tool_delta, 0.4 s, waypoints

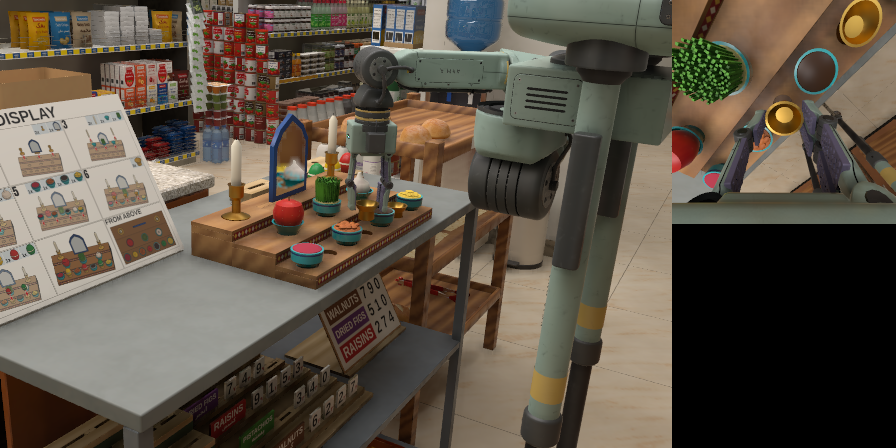R 78 386 1323, 0 100 0, 98 0 18, 44. Base. Camera 475, 2 31 95, 100 -5 0

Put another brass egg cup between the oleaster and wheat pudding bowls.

R498499515501500500496 B500500500
